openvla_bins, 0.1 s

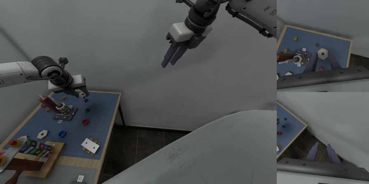R 138 -133 422, -16 37 92, 91 -32 28, 39. L -329 13 545, -12 35 93, 95 -23 21, 43. Base. Head -25 48. Camera 1359, 0 -67 -74

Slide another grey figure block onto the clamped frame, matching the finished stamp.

128 128 128 128 128 128 77 112 122 112 129 111 109 66 128 128 128 128 128
